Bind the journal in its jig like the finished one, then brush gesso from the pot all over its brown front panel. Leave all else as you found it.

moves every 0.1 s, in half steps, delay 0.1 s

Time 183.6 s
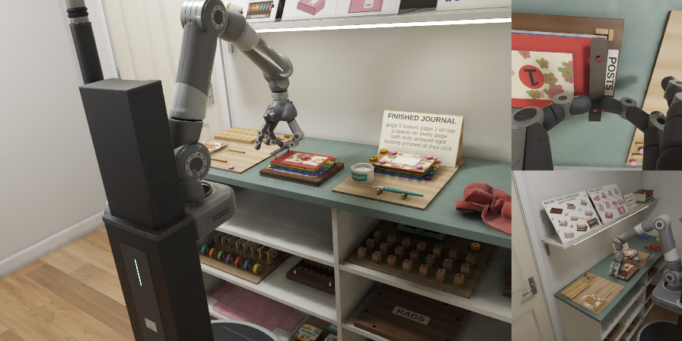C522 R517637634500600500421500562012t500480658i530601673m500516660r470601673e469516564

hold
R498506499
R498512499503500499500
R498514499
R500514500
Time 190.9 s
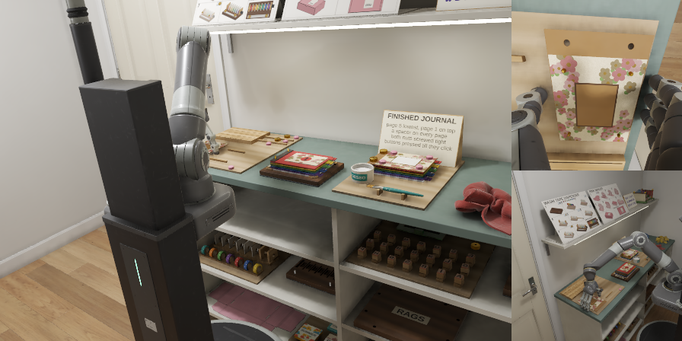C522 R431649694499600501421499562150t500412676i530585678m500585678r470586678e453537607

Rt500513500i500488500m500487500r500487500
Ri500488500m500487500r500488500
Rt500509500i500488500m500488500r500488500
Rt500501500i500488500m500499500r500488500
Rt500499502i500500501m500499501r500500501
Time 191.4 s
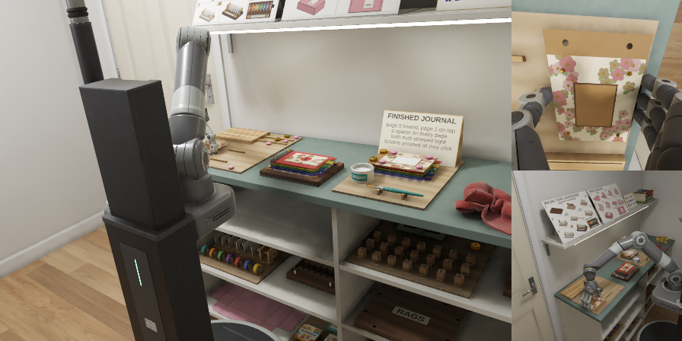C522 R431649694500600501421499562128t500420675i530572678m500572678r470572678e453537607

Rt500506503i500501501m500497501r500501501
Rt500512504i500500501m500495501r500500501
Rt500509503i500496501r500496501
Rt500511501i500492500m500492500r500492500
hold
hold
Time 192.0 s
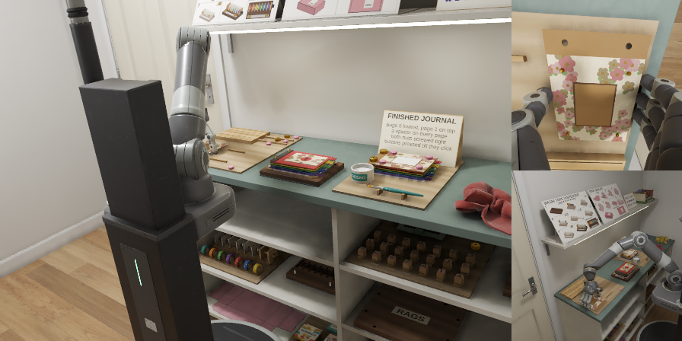C522 R431649694500600501421499562127t500420677i530571679m500571678r470571679e453537607

Ri500495501r500495501
R500500500m500494501
R500492500
R500482500
R503472499
R508464494500504500500
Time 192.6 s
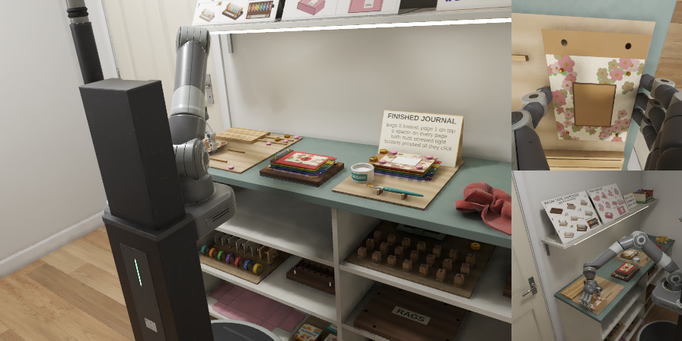C522 R431647694499600501421499562127t500420676i530571678m500570678r470571678e453537607

R523450483500514500500
R537442473499524502500
R545448463499526502500
R550462460498526499500
R561474453498532499500
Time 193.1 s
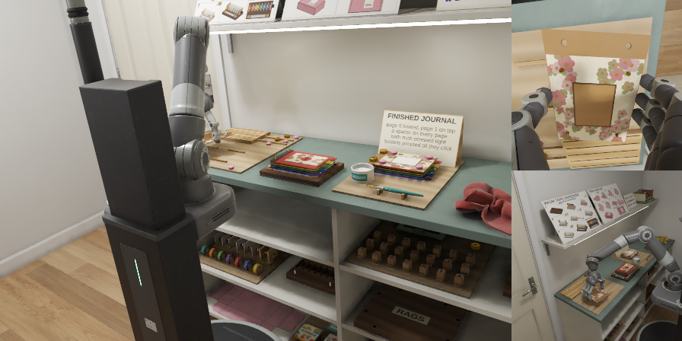C522 R440634687499600501433498575127t500420676i530571678m500570678r470571678e454529597

R575480443498536499500
R587488433498538499500
R593494426498542499500
R598498424498544499500
R601498423500542500500
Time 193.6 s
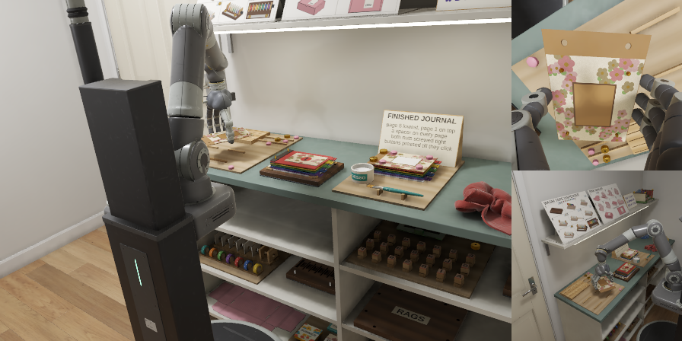C522 R462630670500600501465499594127t500420676i530571678m500570678r470571678e457520581

R599500422500542500500
R597500421497542501500
R598500424497542501500
R600498425498544499500
R598498424498544499500
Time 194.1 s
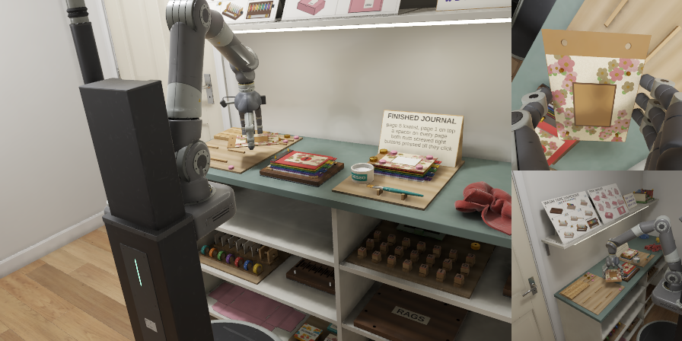C522 R490630648499600501506499600127t500420676i530570678m500570678r470571678e458515567

R598500424498542499500
R598504424498542499500
R596506425498542499500
R587512433499538497500
R575516441499534497500
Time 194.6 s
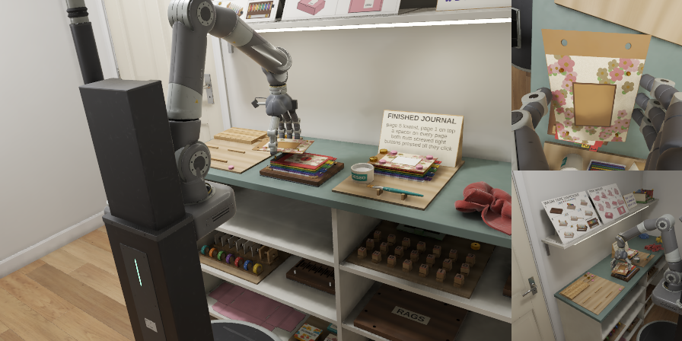C522 R518631627499600501546500589127t500420676i530570678m500570678r470571678e461514561

R553516457498526499500
R535514472498516499500
R520510486499508497500
R508506494501504498500
R503502499
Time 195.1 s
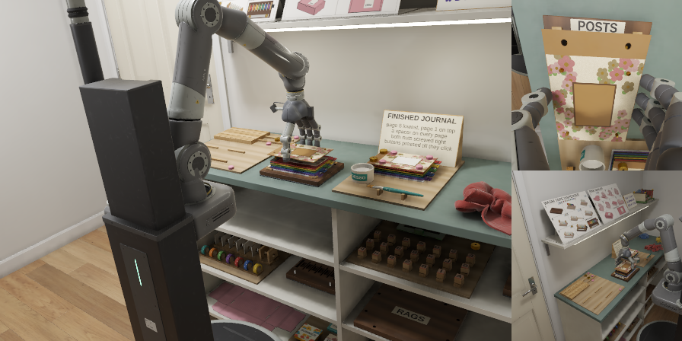C522 R529635619500600500561500579127t500420676i530570678m500570678r470571678e466515562

hold
R500498500
hold
hold
hold
R500506500
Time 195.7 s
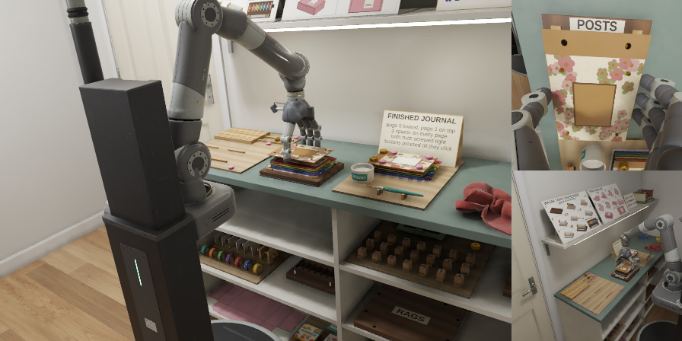C522 R529635618500600500562500579127t500420676i530570678m500570678r470571678e466515562

R501512503498500499500
R501514503
R500512500
R499514497
R500516500
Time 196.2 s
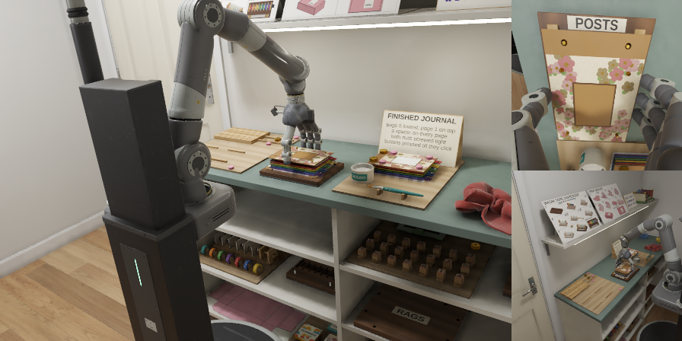C522 R529638619500600500562500579127t500420676i530570678m500570678r470571678e467516563

hold
R500502500
hold
hold
Rt500508502i500496501m500494501r500496501
Rt500503500i500499500m500498500r500499500
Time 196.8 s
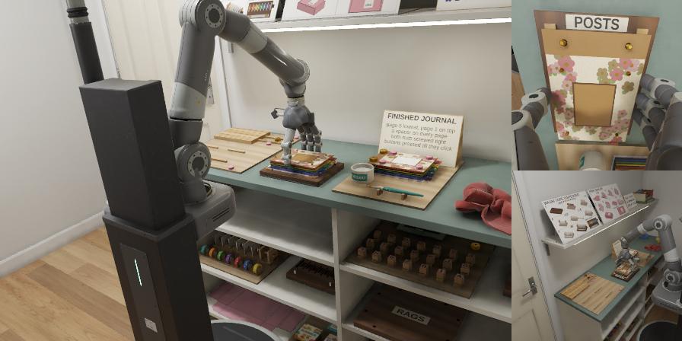C522 R529640619500600500562500579128t500420676i530571678m500570678r470571678e468516564

Rt500499500i500501500m500501500r500501500
Rt500498500i500502500m500502500r500502500
Rt500497500i500503500m500504500r500503500
Rt500496500i500505500m500505500r500505500
Rt500491500i500512500m500512500r500512500
Rt500494500i500512500m500511500r500512500
Rt500497500m500508500
hold
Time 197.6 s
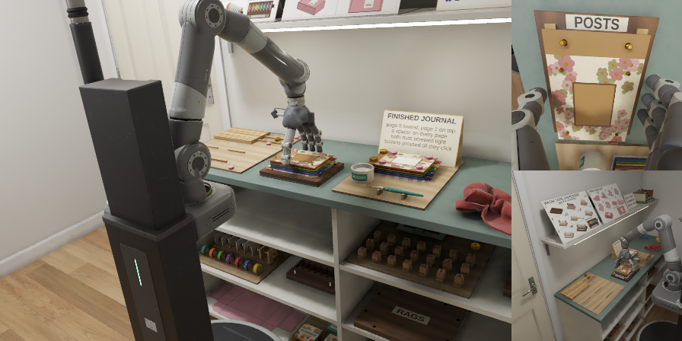C522 R529640619500600500562500579150t500410675i530584678m500583678r470584678e468516564

Rt500501501
hold
R500496500
R500484500
R500468500
R500460500
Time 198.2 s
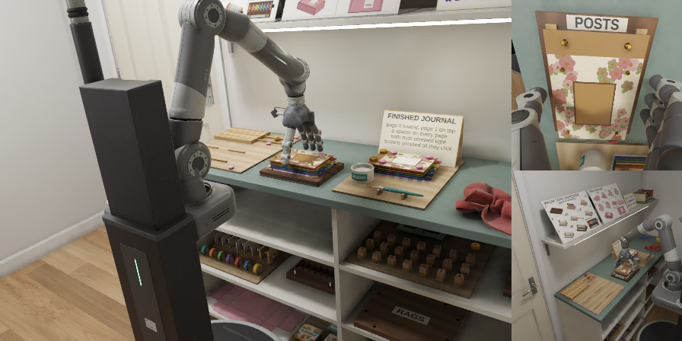C522 R529638619500600500562500579152t500411676i530586678m500586678r470586678e467516563

R500464500
R500478500
hold
hold
hold
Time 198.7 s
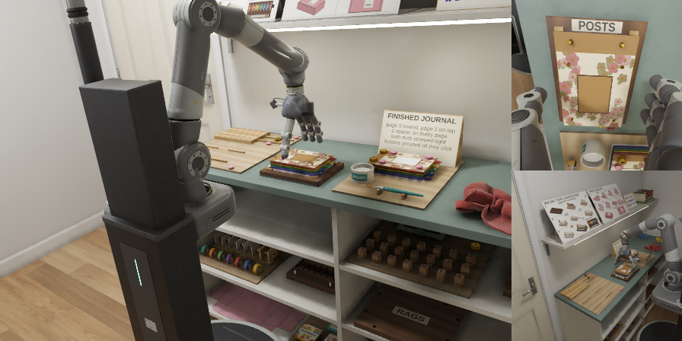C522 R529631619500600500562500579152t500411676i530586678m500586678r470586678e465515561

Ri500501500r500501500
Ri500507498m500501500r500507498
Rt500498500i500519492m500502500r500519492
Rt500497500i500524488m500503500r500524488
Rt500497500i500525486m500503501r500525486
Ri500518488r500518488
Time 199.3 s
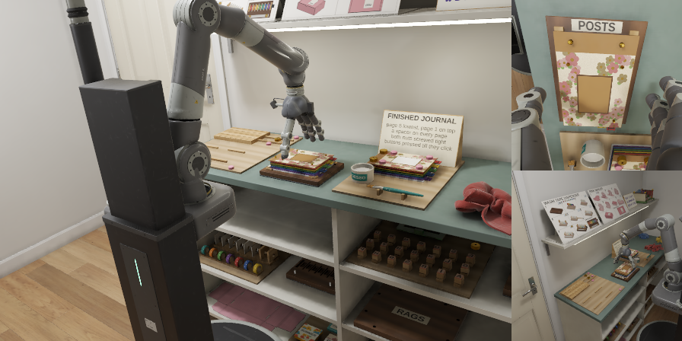C522 R529631619500600500562500579152t500409676i530603672m500589678r470603672e465515561

Ri500513490r500513490
Rm500499500
Ri500505496r500505496
R497500503500502500500t500504500i500504496m500496500r500504497
R488500517500508500500t500512500m500489500
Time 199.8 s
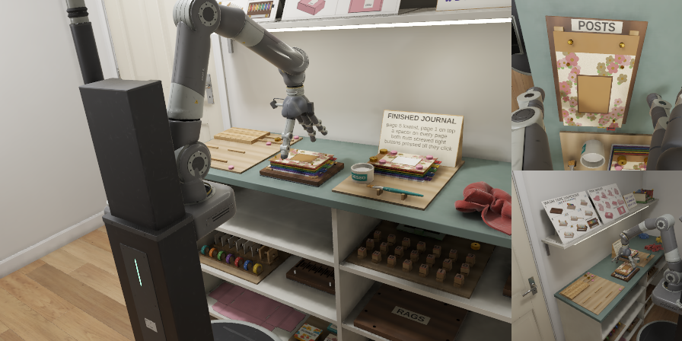C522 R529631619500600500562500579152t500407676i530622659m500590679r470623659e465515561

R476500534500518500500m500489499
R462500555499528497500t500509499i500501499m500490499
R454500571499534497500t500508499m500490499
R455500582499538497500t500507499m500488500
R460500586501540496500t500507500m500488500
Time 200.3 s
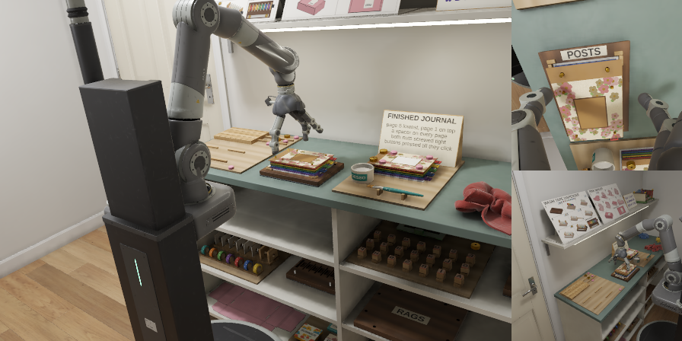C522 R521631630501600499577500564129t500422676i530625657m500574678r470624658e464515565

R466500586501538496500t500507500m500488500
R472500588501538496500t500507500m500488500
R479502590501538496500t500508500m500488500
R483504592501538496500t500509500m500488500
R487510593501538496500t500509500m500488495
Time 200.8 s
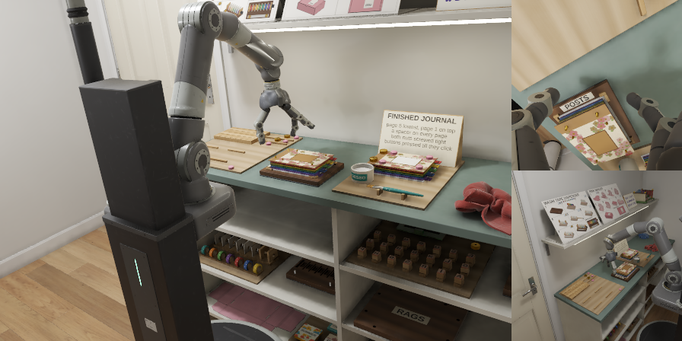C522 R513631655504600497595497531100t500432676i530625657m500555678r470624658e464521579

R491516594503540497500t500509499m500488489
R496520596503540497500t500510499m500487483
R501524596504540495500t500510500m500489488
R503532596504542495500t500510499m500491493
R504534592504540495500t500512492m500497498
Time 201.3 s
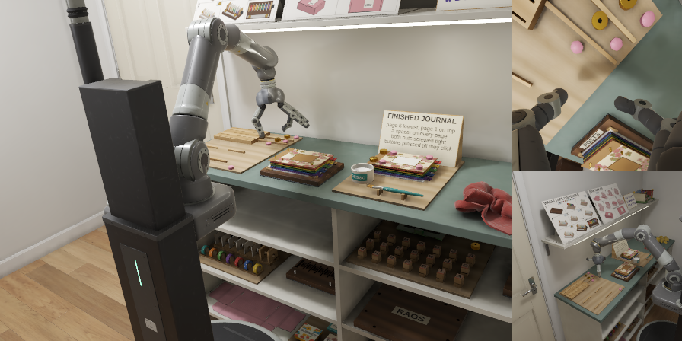C522 R511635678506600496600494497069t500443676i530625657m500535664r470624658e466534600

R507532585504536495500t500512488m500497499
R507528572504532495500t500513484
R505520553503522497500t500512489
R503512533503514497500t500508495
R502506518503508499500t500496505i500498502m500496499r500499500
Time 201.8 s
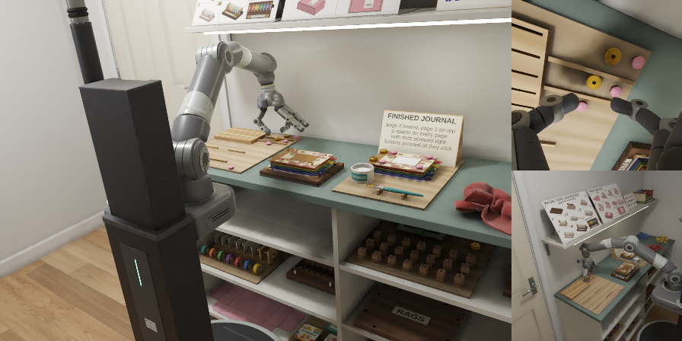C522 R511644703509599495591490461041t500465660i530625657m500529660r470624658e467553618

R501504509t500493504i500500501m500499500r500501499
Rt500500498
R502498501501500498500t500504496
R500498500
Rm500501500
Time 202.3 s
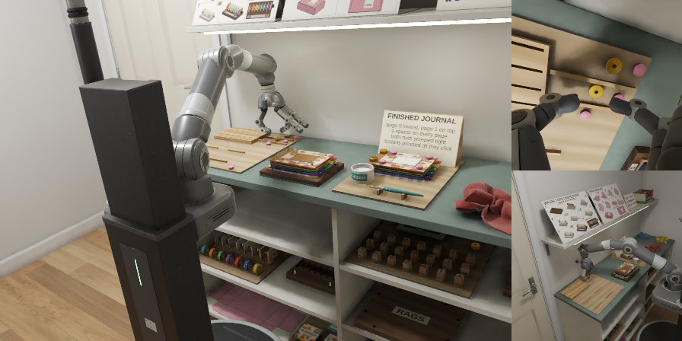C522 R512645705510599495590489457039t500465659i530624658m500528660r470622659e467556620

R501504498t500503499i500501499r500503497
R503520499
R505540498t500502500
R505540498i500502498
R503528499
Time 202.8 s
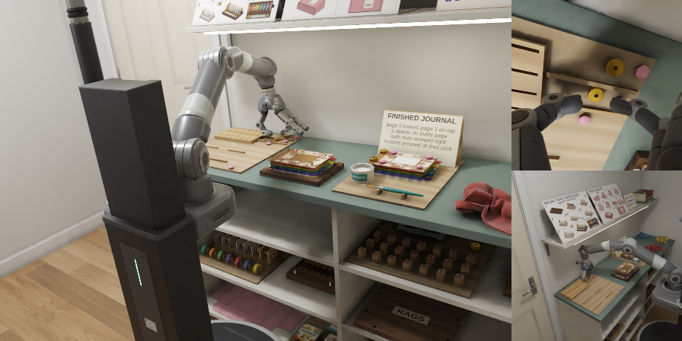C522 R512650705510599495590489457037t500469658i530623659m500529660r470622659e467557620

R500514500
hold
hold
Rt500505500i500502498m500496501r500502498
hold
Rm500495500
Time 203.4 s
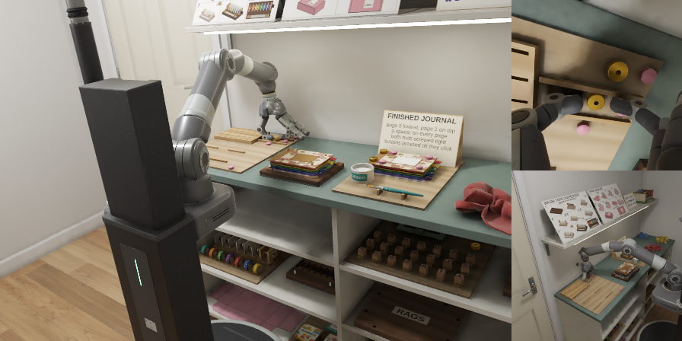C522 R513653705510599496590489457035t500470658i530623659m500528660r470622659e467558621

Rt500503500m500495500
Rm500495500
Rt500503500m500495500
Rt500503500m500498500
Rt500499500m500498499
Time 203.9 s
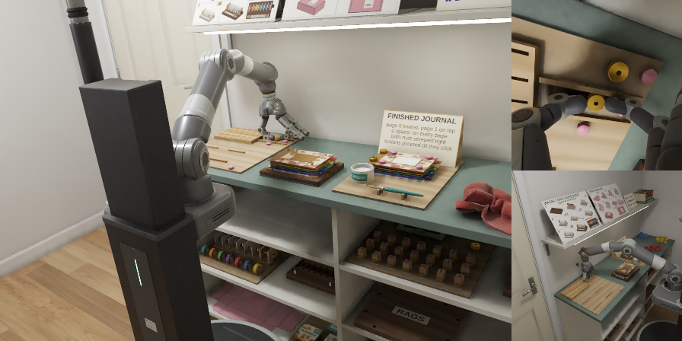C522 R513653705510599496590489457023t500475658i530622660m500521660r470621660e467558621

Rt500501499i500500499m500496498r500501499
Rt500502498i500496504m500493496r500496503
Ri500493506m500494497r500493506
Rt500504499i500493506m500493498r500493506
Ri500493505r500495504
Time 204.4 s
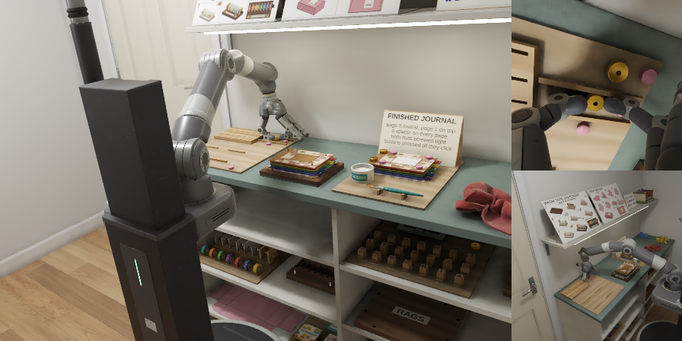C522 R513654705510599496590489457021t500475657i530617664m500519659r470615665e468558621

Ri500494504r500495503
Rr500497502
Ri500502499r500502499
Ri500502499r500504497
Rr500502499
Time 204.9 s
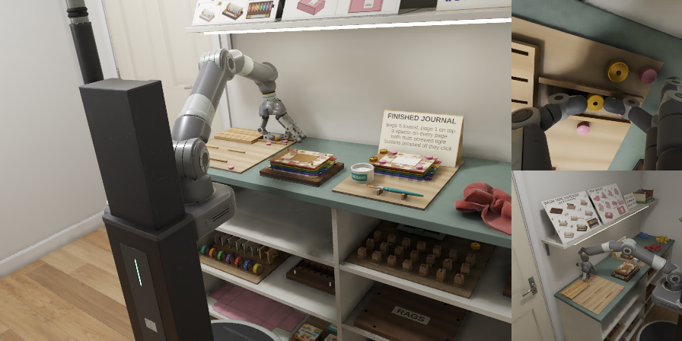C522 R513653705510599496590489457021t500475658i530605672m500519660r470610669e467558621

Ri500502499r500502499
Ri500502499r500502499
Ri500502499r500502499
hold
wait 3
R501492498
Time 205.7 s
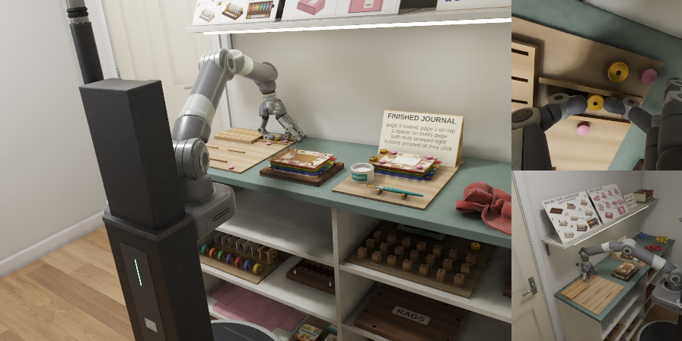C522 R513653705510599496590489457021t500475658i530608671m500519660r470611668e467558621

R501482498
R500474500
R500470500499496502500
R500466494499488502500
R503464486497476501500
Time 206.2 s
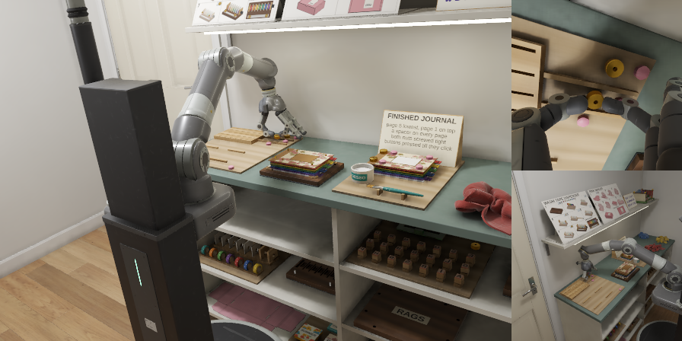C522 R513648705509599496590489458019t500476658i530608671m500518660r470611668e467556620

R502468477497460503500
R502478471496448505500
R505478468494440504500
R504478465494434504500
R502478465494434504500
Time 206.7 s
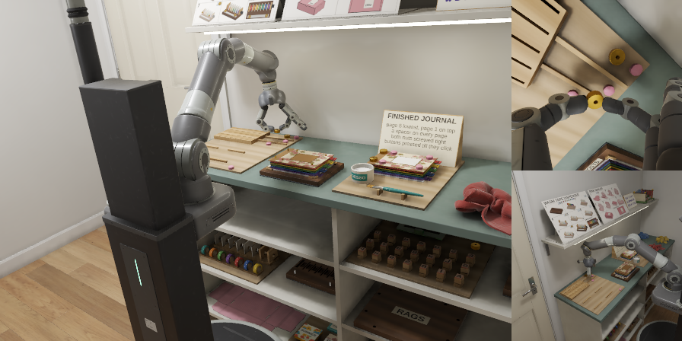C522 R514641698508600496600491498019t500476658i530608671m500518660r470611668e469548613

R504476463494434504500
R504478465494434504500
R504480463496434505500
R504482463496434505500
R504484463496434505500
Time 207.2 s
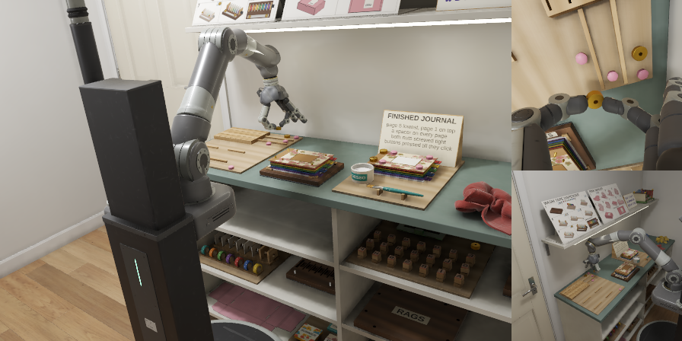C522 R514635689507600497580496560019t500476658i530608671m500518660r470611668e472539603

R503490461495434502500
R504492459495434502500
R504494459497434503500
R506498460496434505500
R506498460496434505500
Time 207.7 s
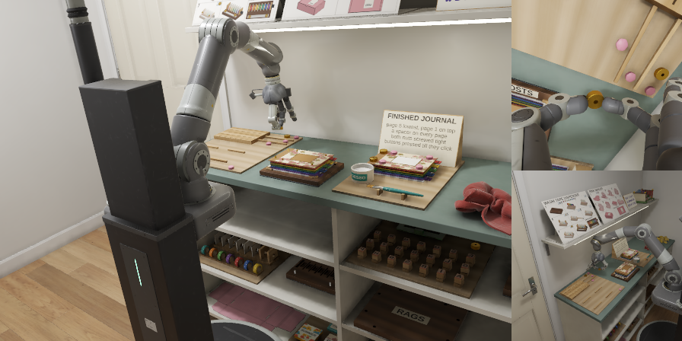C522 R515632678506600498528501596019t500476658i530608671m500518660r470611668e475532593

R504498459497434503500
R504500457497434503500
R504500457497434503500
R506500460497434503500
R504500459499434504500
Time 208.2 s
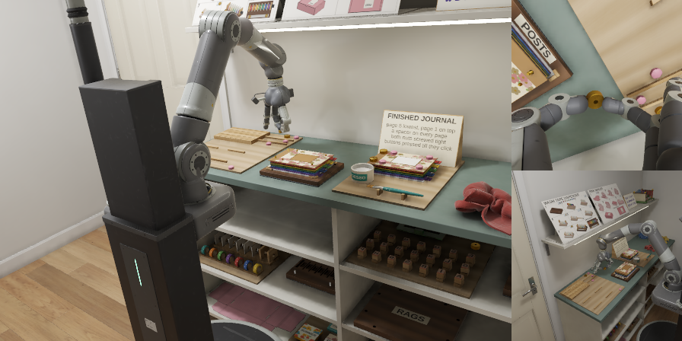C522 R517632666504600498464503593019t500476658i530608671m500518660r470611668e477527583

R504502459499434504500
R506504460499434502500
R506506460497434501500
R504506459497434501500
R504508459499434504500
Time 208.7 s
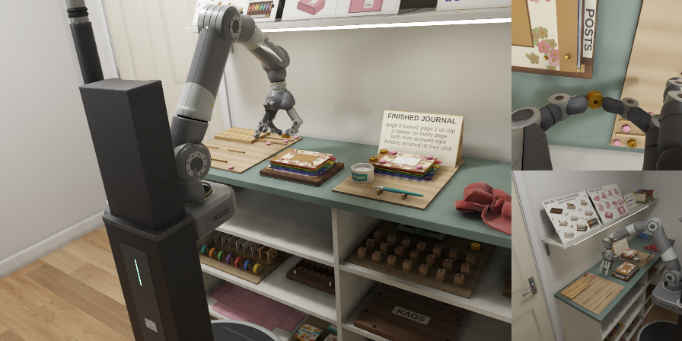C522 R518633654503600499415503552019t500476658i530608671m500518660r470611668e478523574

R504508459499434504500
R506510460499434502500
R503510461499434502500
R502508463499440502500
R503506467499448502500
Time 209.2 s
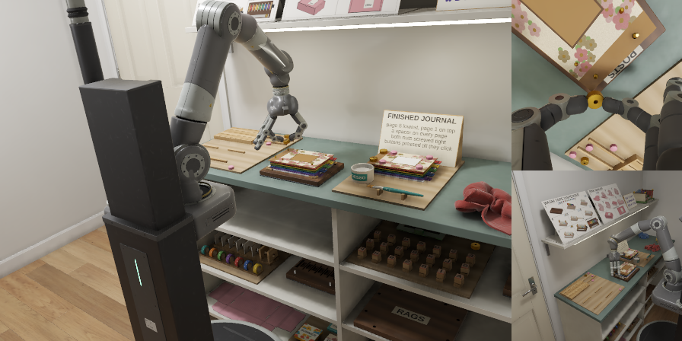C522 R519635643501600499400501490019t500476658i530608671m500518660r470611668e478520566

R502506477499460502500
R503504486500474500500
R501502492500486500500
R499500496500494500500
R501498498500498500500
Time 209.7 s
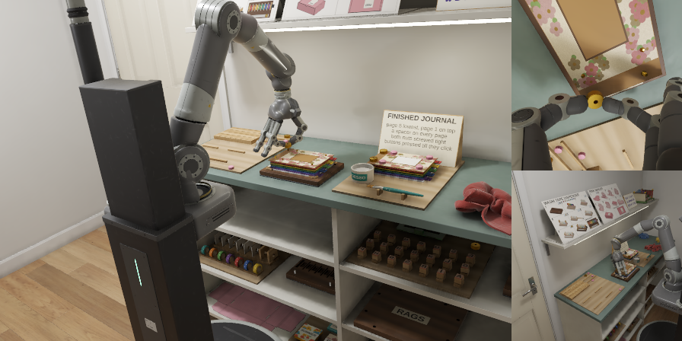C522 R519637637500600500409500458019t500476658i530608671m500518660r470611668e478519562

hold
hold
hold
R498506499
R498510499
R497512501
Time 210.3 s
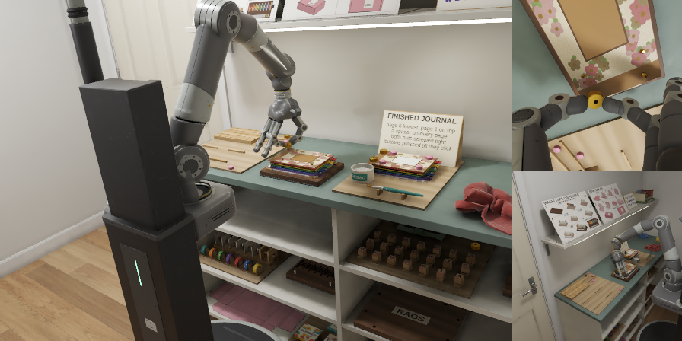C522 R519637637500600500410500457019t500476658i530608671m500518660r470611668e478519562

R500510500
R500510500
R500510500
hold
Rm500496499
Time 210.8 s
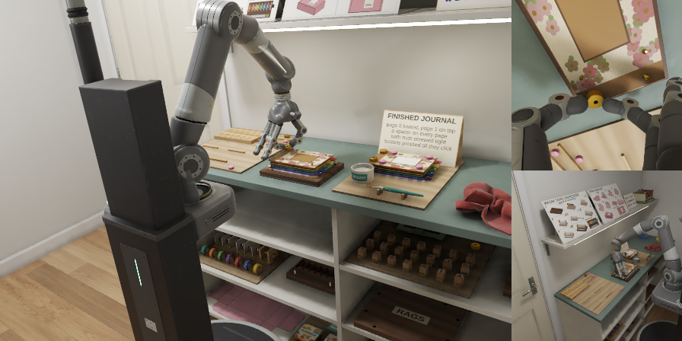C522 R519640637501600500410500457019t500476657i530608671m500518659r470611668e479520563

hold
hold
Rt500501500i500501499m500498500r500501499
Rt500499500i500501500m500499500r500501500
Rt500498500i500501500m500501500r500501500
Rt500497500m500503500
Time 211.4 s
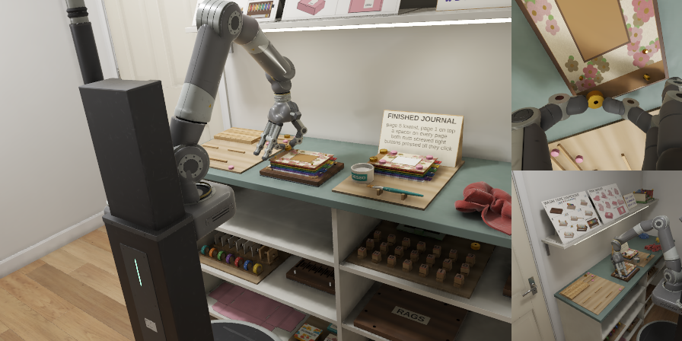C522 R519640637501600500410500457019t500476657i530606671m500518659r470610669e479520563

Rt500496500m500504500
R500502500t500492500i500504497m500510500r500503497
Rt500494500i500507495m500511500r500507495
Ri500513490m500508501r500506495
Rm500503501r500513490
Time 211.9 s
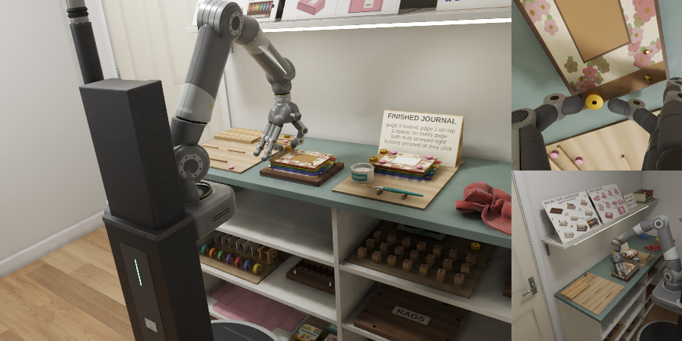C522 R519640637500600500410500457035t500469657i530609670m500527659r470611668e479520563

Ri500508494
Ri500505496
Ri500505496
R500488500i500505495r500505496
R503468499i500505495
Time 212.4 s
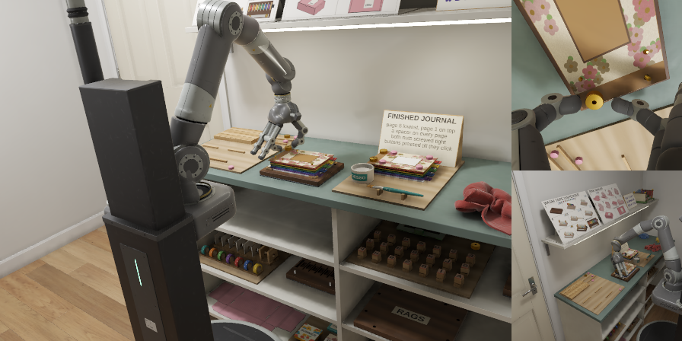C522 R519640637500600500410500457040t500467657i530620661m500531660r470621660e479520563

R503456499
R503456499i500503497r500501499
R503470499
R502486501i500503497
Ri500503497
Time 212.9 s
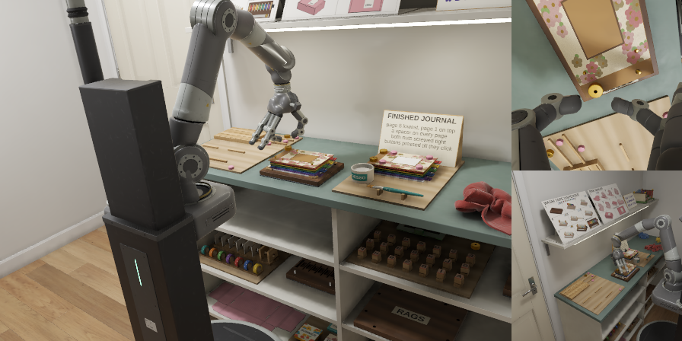C522 R520631637500600500410500457040t500467657i530619662m500531660r470625657e475518560

Ri500503497
Ri500503497
Rt500498503i500503497m500502502
Rt500487512i500503497m500515512
Rt500467520i500508494m500537519
Rt500452516m500545515
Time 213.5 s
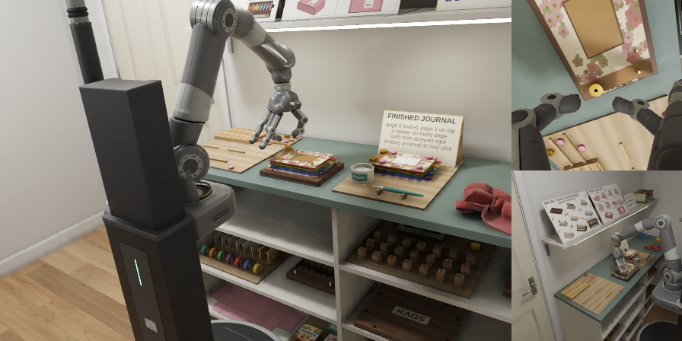C522 R520630637500600500410500457048t500464662i530615665m500535665r470625657e475518561

Rt500458508m500537506
Ri500505496m500525499
Rt500485497i500504496
Rm500505499
hold
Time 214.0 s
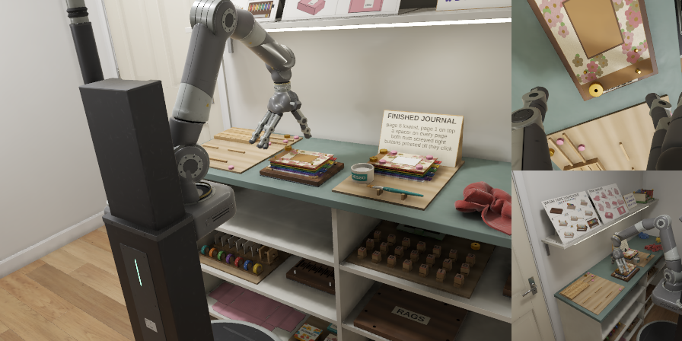C522 R520631637500600500410500457152t500411677i530623659m500590678r470625657e475518561

Rt500507499m500491500
Rt500511500m500488500
Rt500510499m500489499
Rt500509499m500490499
Rt500508500m500489500
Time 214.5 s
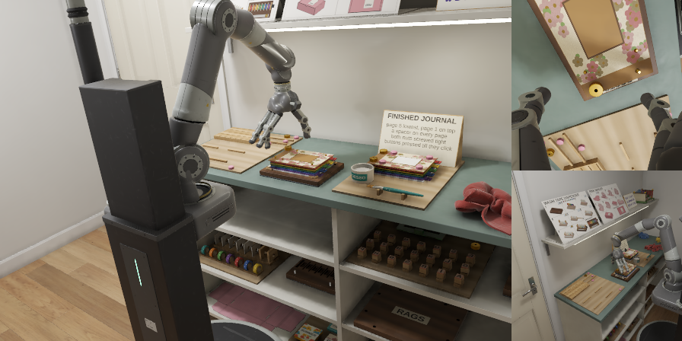C522 R520630637500600500410500457137t500418677i530625657m500579678r470625657e475518561

Rt500507500m500488500
Rt500506499m500488500
Rt500507499m500488500
Rt500507499m500488500
Rt500508500m500488500
